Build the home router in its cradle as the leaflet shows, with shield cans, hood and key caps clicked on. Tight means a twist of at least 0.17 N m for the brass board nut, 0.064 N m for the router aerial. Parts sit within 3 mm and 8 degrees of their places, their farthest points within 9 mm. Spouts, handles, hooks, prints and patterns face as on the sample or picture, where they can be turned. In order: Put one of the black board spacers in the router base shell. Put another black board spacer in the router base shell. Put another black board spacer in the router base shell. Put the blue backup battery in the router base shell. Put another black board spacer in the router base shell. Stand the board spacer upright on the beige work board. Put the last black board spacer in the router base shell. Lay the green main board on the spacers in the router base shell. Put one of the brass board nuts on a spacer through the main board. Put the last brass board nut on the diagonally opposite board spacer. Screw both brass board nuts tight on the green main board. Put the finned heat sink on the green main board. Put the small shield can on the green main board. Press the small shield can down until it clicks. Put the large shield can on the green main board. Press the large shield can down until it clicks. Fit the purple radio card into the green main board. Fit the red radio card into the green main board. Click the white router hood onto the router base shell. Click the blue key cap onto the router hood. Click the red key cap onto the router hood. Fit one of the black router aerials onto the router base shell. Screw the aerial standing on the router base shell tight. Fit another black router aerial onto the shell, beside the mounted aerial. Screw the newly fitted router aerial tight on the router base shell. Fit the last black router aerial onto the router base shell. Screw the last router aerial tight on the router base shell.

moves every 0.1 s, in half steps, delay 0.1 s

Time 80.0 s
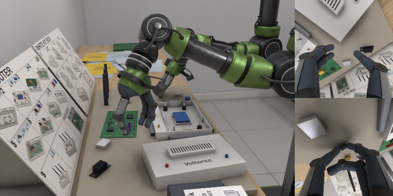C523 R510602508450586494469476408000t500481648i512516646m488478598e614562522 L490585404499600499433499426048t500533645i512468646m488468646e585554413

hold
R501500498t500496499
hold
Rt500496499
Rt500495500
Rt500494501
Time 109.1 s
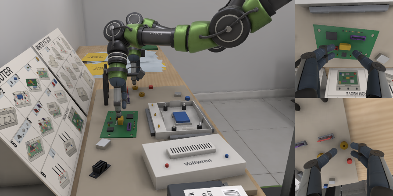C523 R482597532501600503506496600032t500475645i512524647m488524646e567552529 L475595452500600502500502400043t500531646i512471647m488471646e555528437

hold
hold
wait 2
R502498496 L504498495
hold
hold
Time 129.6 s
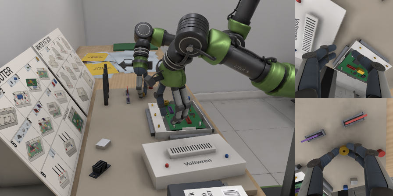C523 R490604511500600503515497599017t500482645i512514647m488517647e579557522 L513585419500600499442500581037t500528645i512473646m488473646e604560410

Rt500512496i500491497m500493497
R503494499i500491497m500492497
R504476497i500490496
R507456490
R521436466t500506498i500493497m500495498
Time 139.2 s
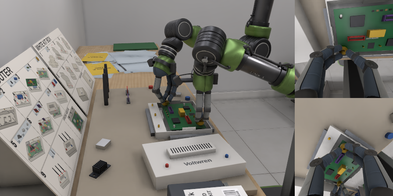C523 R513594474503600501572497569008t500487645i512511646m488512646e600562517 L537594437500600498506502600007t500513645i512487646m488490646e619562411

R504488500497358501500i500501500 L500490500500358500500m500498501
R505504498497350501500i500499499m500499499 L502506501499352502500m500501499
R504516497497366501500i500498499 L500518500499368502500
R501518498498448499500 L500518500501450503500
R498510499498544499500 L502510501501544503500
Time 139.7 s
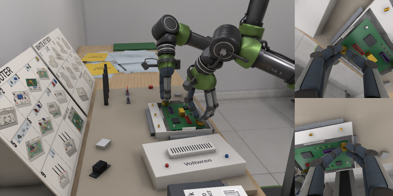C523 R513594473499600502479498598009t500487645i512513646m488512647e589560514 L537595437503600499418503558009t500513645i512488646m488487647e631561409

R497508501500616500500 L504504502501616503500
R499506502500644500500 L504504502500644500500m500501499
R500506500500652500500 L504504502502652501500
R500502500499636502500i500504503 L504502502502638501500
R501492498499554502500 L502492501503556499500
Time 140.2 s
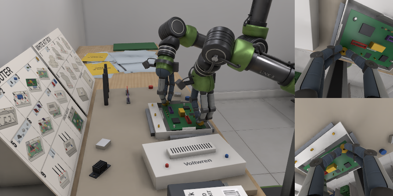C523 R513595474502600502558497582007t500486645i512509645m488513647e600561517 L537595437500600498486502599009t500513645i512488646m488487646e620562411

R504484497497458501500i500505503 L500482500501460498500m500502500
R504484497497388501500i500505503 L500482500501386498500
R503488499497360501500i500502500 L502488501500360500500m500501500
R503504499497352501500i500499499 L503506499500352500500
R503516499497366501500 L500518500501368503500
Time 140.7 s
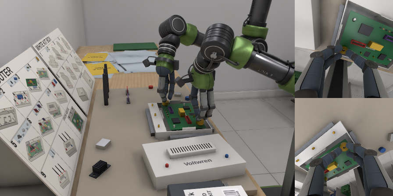C523 R513593473501600503518497598009t500486645i512514648m488513647e593560515 L537593437502600498446503584008t500513645i512488646m488488646e628562410

R500518500497448501500 L500518500501450503500
R498510499500544500500 L501510503501546503500
R500508500500618500500 L504508502500616500500m500500501
R500508500501644498500 L503508504500644500500
R502506501500652500500 L502506501502652501500m500498502
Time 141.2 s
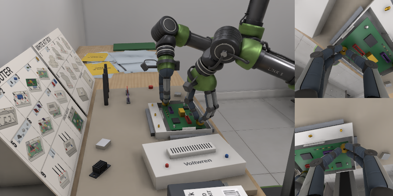C523 R513594474501600502517497598008t500486645i512510645m488513647e596561516 L537594437502600498445503584007t500513645i512488646m488490645e626562410

R500504500499636502500i500503502 L502504501504638502500m500497502
R501494498498554504500i500505503 L502494501504556500500
R502484496497458501500 L500486500503460499500m500496503
R503482499497386501500i500506503 L500484500501386498500m500496503
R503488499497358501500i500503501 L500490500500360500500m500499500
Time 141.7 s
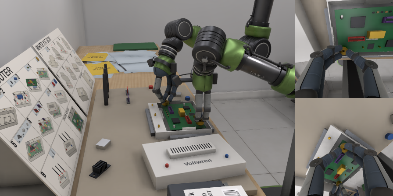C523 R513594473503600502557497582009t500486645i512513647m488513647e598561516 L537594437501600498486502599009t500513645i512488646m488487647e623562411

R504504500496352503500i500499499 L502506501499352502500m500501499
R503516499497366501500 L500518500501368503500
R500518500497450501500 L501518503501450503500
R498510499500544500500 L501510503501546503500
R500504500500618500500 L504504502500616500500
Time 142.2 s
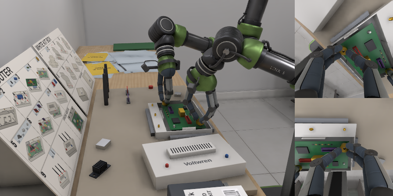C523 R513595473500600501480499598009t500486645i512513647m488513647e591560515 L537595437502600499419502559008t500513645i512488646m488487647e631561409

R500504500500644500500 L504504502500644500500m500501499
R499502502500652500500t500501500 L504504502502652501500
R497500501499636502500 L504502502503638499500t500501500
R500490500499554502500 L502492501503556499500t500501501
R501480498499458502500 L500482500501460498500m500502500
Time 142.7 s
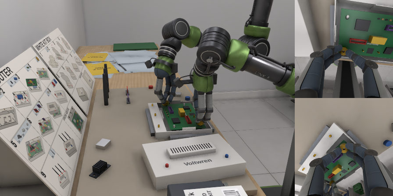C523 R513595474503600501571497571009t500486645i512513647m488513647e601562517 L537595437500600498504502600009t500513645i512488646m488487646e619562411

R503480499499386502500i500499500 L500482500501386498500
R503488499499358502500 L502488501500360500500m500501500
R503506499498352504500 L502506501500352500500
R503518499497366501500 L500518500501368503500t500499499
R500518500497450501500 L500518500501450503500
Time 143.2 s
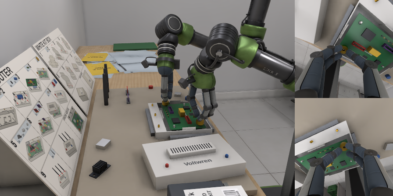C523 R513593473500600503496497600008t500487645i512512647m488512647e591560515 L537594437503600498429503570009t500514646i512488646m488488646e630562409

R498510499498544499500 L502510501501546503500
R498508499500618500500 L504508502500616500500
R500506500501644498500i500502501 L503506504502644501500m500498502
R502506501500652500500 L502506501502652501500
R500504500499636502500t500499500i500505503 L502504501502638501500t500501501m500497503
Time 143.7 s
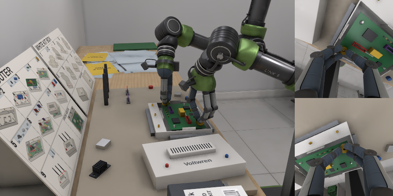C523 R513595474502600502538497592006t500487645i512509645m488513647e598561516 L537595437501600498465503594007t500513645i512488646m488490645e624562411

R500494500499554502500 L500494500502556501500m500496503
R503484499499458502500i500506503 L499484502503460499500m500495503
R503482499499386502500i500507503 L498484499503386499500m500494503
R503488499497358501500i500503501 L500490500500360500500m500497501
R503504499497352501500i500499499 L502506501500352500500m500501499
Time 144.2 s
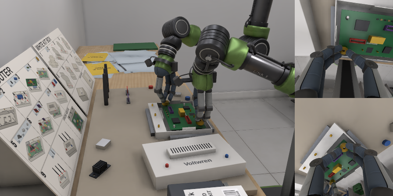C523 R513593473502600503539497592010t500486645i512514648m488512647e596561516 L537593437502600498466502594010t500514646i512488646m488486648e625562410

R503518499497366501500 L502518501501368503500
R501518498497450501500i500498499 L501518503501450503500
R500510500498544499500 L502510501501546503500
R500502500500618500500 L504504502500616500500
R499502502500644500500 L504504502502644501500
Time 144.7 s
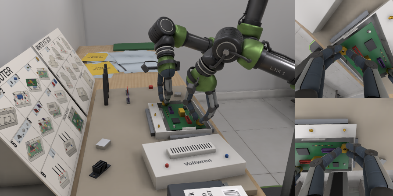C523 R513595473500600502487498599009t500486645i512513647m488513647e591560515 L537595437502600499423502564009t500514646i512488647m488487647e631561409

R500502500500652500500t500501500 L504504502502652501500t500499500
R497502501499644502500i500499500 L504504502503646499500
R498502499499602502500m500499500 L504502502503604499500t500499499
R498500499500554504500 L502502501503556499500m500501500
Rt500501500
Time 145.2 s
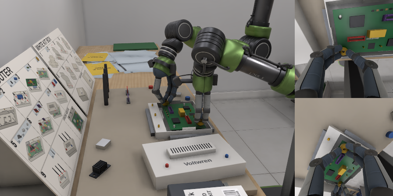C523 R513595474503600501579497561009t500486645i512513647m488513647e601562517 L537595437499600498516502599009t500513645i512488646m488487647e617562411

hold
hold
R503492499500454500500t500501500 L500492500501454498500
R503484499500404500500i500498499 L500484500500404500500t500499500
R503482499498364499500 L500484500500364500500
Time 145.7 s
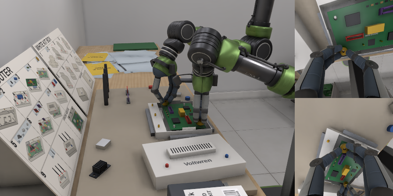C523 R513595474502600502573497568009t500487646i512513647m488512647e600562517 L537595437500600498507502600009t500513645i512488646m488487647e620562411

R503490499497352501500 L502490501500354500500
R503504499497350501500i500501500 L502506501500352500500t500501501
R503518499497366501500t500499500 L500518500501368503500
R501518498497450501500 L500518500501450503500
R498510499498544499500 L502510501501546503500
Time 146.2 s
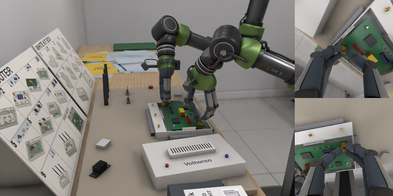C523 R513595474500600502479498598008t500487645i512512646m488512647e589560514 L537595437502600499418502557008t500513645i512488647m488487647e632561409

R498510499501618498500i500500501 L502510501500616500500
R500508500501644498500i500501502 L504508502500644500500t500501500
R502508501500652500500 L504508502503652499500
R500506500499636502500i500503503 L504506502503638499500
R501496498497554501500i500504503 L502496501503556499500t500501501
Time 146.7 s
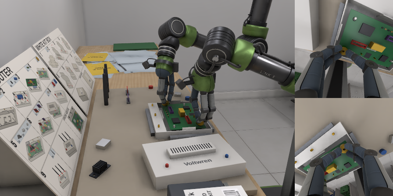C523 R513595474502600503548497587007t500486645i512510645m488512647e598561516 L537595437500600498475502597008t500513645i512487647m488488647e624562411

R504486497497458501500t500501500i500505504 L500486500501460498500
R504486497497386501500 L498484499500386500500
R504490497498358504500i500504502 L500490500500360500500
R503504499496352503500i500500499 L502506501500352500500
R503516499497366501500i500498498 L500518500501368503500t500499500
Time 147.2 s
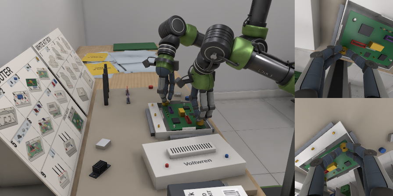C523 R513593473501600503518497598009t500487645i512514648m488512647e593561515 L537593437502600498446503584009t500514646i512488646m488488647e628562410

R500518500498450499500 L500518500501450503500
R498510499500544500500 L502510501501546503500
R498506499500618500500 L504508502500616500500
R497506501500644500500 L504508502502644501500
R499506502500652500500t500499501 L504508502502652501500
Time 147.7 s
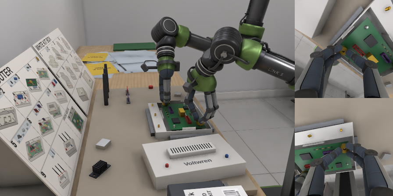C523 R513595473501600502517498598008t500487645i512513647m488512647e596561516 L537595437501600498445503584009t500513646i512488646m488487647e626562410

R499504502499636502500i500499500 L504506502503638499500
R500494500499554502500 L502496501503556499500
R501484498499458502500 L500486500501460498500
R503482499499386502500t500499500 L500484500501386498500
R503488499498358504500 L500490500500358500500t500500499
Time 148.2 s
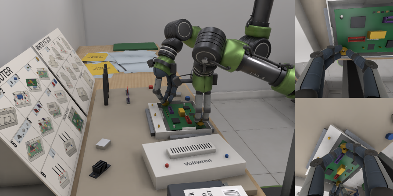C523 R513595473503600501565497576009t500486646i512513647m488512647e600562517 L537595437500600498495502600009t500513646i512488646m488487647e620562411

R503504499498352504500 L502506501500352500500
R503518499497368501500t500501500 L500518500501368503500
R500518500498450499500 L502518501501452503500
R498512499498544499500 L502512501501546503500t500500501
R498510499501616498500i500500501 L501512503500616500500
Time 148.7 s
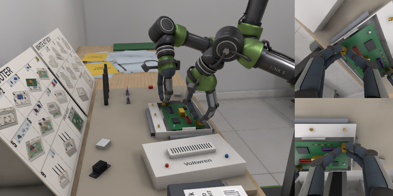C523 R513594473500600502477498597008t500487646i512512646m488512647e589560514 L537594437502600499417502556008t500513645i512488646m488488646e631561409

R500510500501644498500 L501510503502644501500m500498501
R500508500500652500500i500503502 L501510503502652501500t500496498i500504499m500502500
R500506500499636502500 L502508501502638501500t500493497i500506498m500505499
R501496498499554502500i500504503 L500498500503554499500m500504499
R504486497497458501500i500505503 L500488500503460499500i500506498m500504500
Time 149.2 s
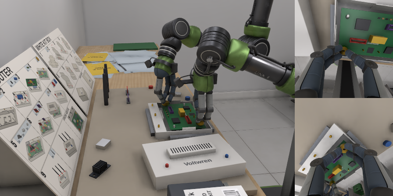C523 R513595474502600502565497576007t500487646i512510645m488512647e600561517 L537595437500600497496503600006t500511644i512488646m488489645e620562411

R504486497497386501500t500499500 L498486499503388499500
R504490500497360501500i500504502 L500488500500360500500t500496498i500505498m500501500
R503504499496352503500i500500499 L502504501500352500500t500505502i500496501m500495502
R503516499497366501500i500498499 L502518501499368502500
R500518500497448501500t500501500 L499518502501450503500
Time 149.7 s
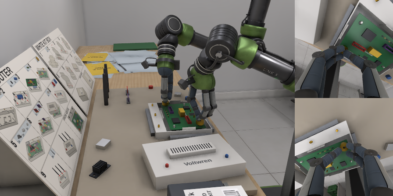C523 R513594473501600503507497600010t500486646i512514648m488512647e593561515 L537594436503600498437503578000t500508643i512492645m488492645e628562410

R498510499500544500500 L502512501501544503500
R498506499500618500500 L502512501502616501500t500504502i500498501
R497506501500646500500 L504512502500644500500t500505502
R499506502500652500500 L504512502500652500500t500505502m500498501
R497502501499636502500 L504510502502638501500t500506503i500497502
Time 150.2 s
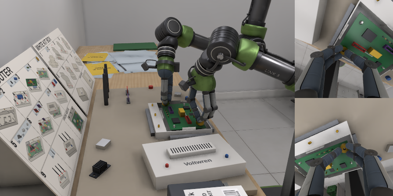C523 R513595473502600502538497592009t500486646i512513647m488512647e598561516 L537595437501600498465502594004t500510644i512489646m488489646e623562411

R500494500499554502500i500499500 L502500501503556499500t500507503
R501484498499458502500 L500490500501460498500m500497502
R503482499499386502500t500501499i500499499 L500488500501386498500t500508503
R503488499499358502500 L500492500500360500500t500501500
R503504499497352501500 L503506499502352501500t500497499i500500499m500500499
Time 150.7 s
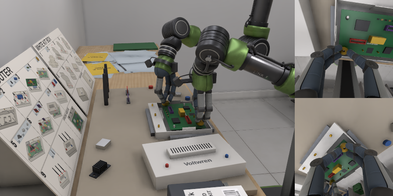C523 R513593473502600502539497592007t500487645i512512646m488512647e596561516 L537594437502600498466503594013t500517647i512487648m488487648e626562410

R503518499497368501500t500499500 L500518500501368503500i500501499m500501499
R500518500497450501500i500501501 L500518500501450503500
R500510500500544500500 L501510503501546503500
R498510499500616500500m500501501 L504506502500616500500m500501500
R498510499500644500500 L504506502500644500500
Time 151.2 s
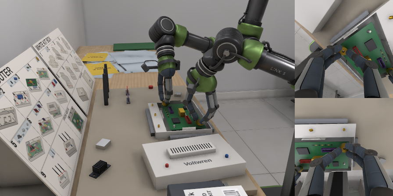C523 R513595474500600502496498600007t500487645i512510646m488511646e593560515 L537595437501600499429502571009t500514646i512487647m488487647e629562410

R500510500500652500500m500502501 L504506502503652499500t500499500
R500508500499636502500i500503501 L504504502503638499500i500501500
R500498500498554504500i500504502 L502494501503556499500m500501500
R501488498496458503500i500505502m500502502 L500484500501460498500
R503486499497386501500t500502499i500500501m500500501 L498482499501386498500
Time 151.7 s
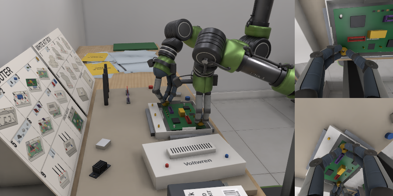C523 R513595474502600502570497572008t500486645i512511646m488512646e600562517 L537595437500600498502502600009t500514646i512487647m488487647e620562411

R503490499497358501500t500500501i500501500 L500488500500358500500
R503504499496352503500t500500501m500499500 L503506499500352500500
R503516499497368501500 L500518500501368503500
R501518498497450501500 L500518500501450503500
R499510497500544500500 L501510503501546503500t500501500
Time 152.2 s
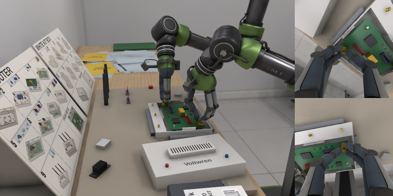C523 R513595474500600502479498598008t500487646i512512646m488512647e589560514 L537595437502600499418502557007t500512645i512488647m488488647e631561409

R498510499500616500500i500500501m500500499 L504508502500616500500
R500510500501644498500m500499499 L504508502500644500500
R502508501500652500500 L504508502502652501500
R502508501499644502500i500503503 L504508500503646499500t500503502
R501508498498602504500 L504506500503604499500
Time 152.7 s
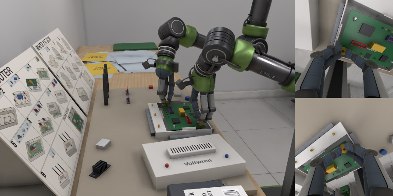C523 R513595474502600502558497582007t500486646i512510645m488513647e600561517 L537595437500600498486502599007t500512644i512488647m488487647e621562411

R501508498498554504500t500500499 L503506499501556498500
R501508498497520501500i500505503 L502506501501520498500
Ri500505504 Lt500504502
Ri500506504
R502506496500494500500 L503506499501494498500
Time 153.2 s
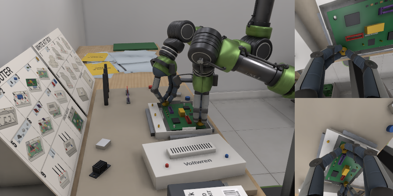C523 R512595474502600501582498558008t500486645i512510645m488513647e602562517 L537595437499600498520502598007t500512645i512488647m488487647e617562411

R504498497500452500500t500500501i500507504 L500496500501454498500t500505502
R504488497500404500500m500498500 L500488500500406500500m500502499
R504486497497368501500i500507504 L498486499500368500500t500505502m500501499
R503490499497354501500i500507502m500499500 L500490500500354500500
R503504499497352501500i500499499m500501500 L502506501500352500500t500498499
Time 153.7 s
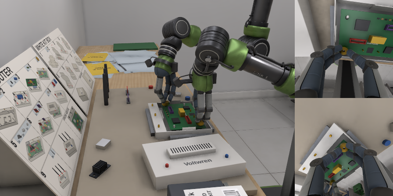C523 R513593473502600503539497592010t500486646i512516650m488512647e596561516 L537594436502600498466503594011t500516647i512488647m488489646e626562410

R503518499497366501500i500496497m500501500 L502518501501368503500m500499501
R501518498497450501500 L502518501501450503500t500497499
R499510497498544499500 L502512501501546503500t500498499
R498506499500618500500i500498499 L502512501500616500500
R497506501501644498500 L501510503500644500500
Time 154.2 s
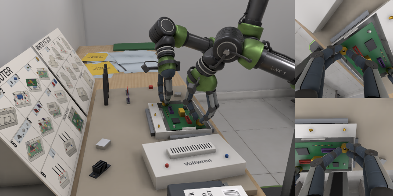C523 R513595473500600502496498600009t500487646i512513647m488513647e593560515 L537595437502600499429502571008t500514646i512488647m488489645e629562410

R497506501500652500500m500499500 L502510501502652501500
R497504501499636502500 L502508501504638502500t500499500m500497503
R500494500498554504500i500498500 L499498502504556500500m500496503
R500484500499458502500 L499488502503460499500
R502482501499386502500 L497488501501388498500m500495503
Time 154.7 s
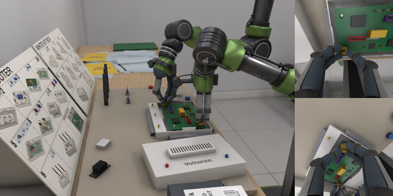C523 R513595473502600501570497572009t500486646i512513647m488512647e600562517 L537595437500600498502502600008t500513645i512488647m488489646e620562411

R503488499499358502500 L500492500500360500500
R503504499498352504500i500500499 L500506500499352502500m500500499
R504516497497366501500i500501500 L500518500501368503500m500502499
R501518498498450499500 L502518501501450503500m500502499
R500510500498544499500 L502512501501544503500t500501500
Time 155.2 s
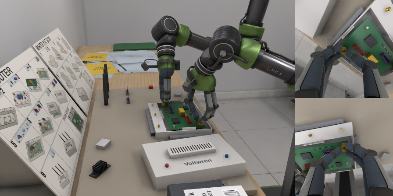C523 R513595473499600502479498598008t500486646i512512646m488513647e589560514 L537595437502600499418502558008t500512645i512487647m488487647e631561409

R498510499500618500500 L504510502500616500500t500502501
R500508500500644500500m500499499 L504510502500644500500
R500508500500652500500i500503502 L504510502501652498500t500502501
R500506500498636499500i500504503 L504506500503638499500i500501499m500501499
R501496498497554501500t500501499i500505503 L503498499503556499500t500503502m500502499
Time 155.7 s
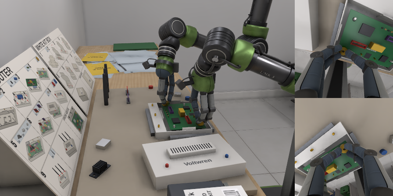C523 R513595474502600502548497587007t500486646i512509645m488513647e598561516 L537595437500600497475502597008t500512644i512487647m488487647e624562411

R504486497497458501500i500506504 L501488498503460499500
R505486498499386502500 L500486500501386498500t500503502
R504490500499358502500i500505502 L500490500500358500500m500501500
R503504499497352501500t500499500i500500499 L502506501500352500500t500499500m500500501
R501516498497368501500i500498498 L500518500499368502500t500499499
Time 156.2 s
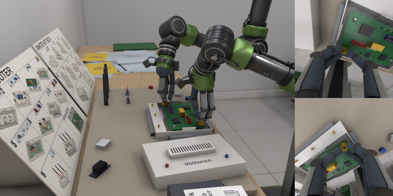C523 R513594473501600503518497598009t500487645i512515648m488512646e593561515 L537594436502600498446503584009t500515647i512488646m488489646e629562410

R500518500497450501500 L499518502501450503500m500499500
R498510499500544500500 L501510503501546503500t500499499
R497506501500616500500t500500501i500499500m500499500 L504510502500616500500i500500501
R497504501500644500500 L504508502500644500500m500501500
R499504502500652500500 L504508502503652499500
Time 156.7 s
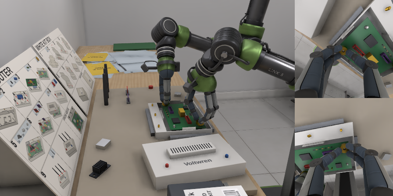C523 R513595473501600502517497599009t500487645i512513646m488513646e596561516 L537595437501600498445502584009t500513645i512488646m488487646e627562410

R497502501499636502500 L504506502503638499500t500500501
R500494500499554502500 L502496501503556499500
R501484498499458502500i500499500 L500488500501460498500
R503482499499388502500 L500486500501388498500
R503488499498360504500i500499500 L500490500500360500500m500501500
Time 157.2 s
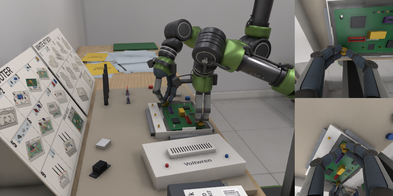C523 R513594473503600502557497582008t500487646i512513647m488512646e598561516 L537594437501600498486502599009t500514646i512488647m488487647e623562411

R503504499498352504500 L503506499500352500500
R503518499497366501500 L500518500501368503500
R500518500498448499500 L500518500501450503500
R500512500498544499500 L501512503501544503500
R498510499500618500500 L502510501500616500500t500501500i500500499
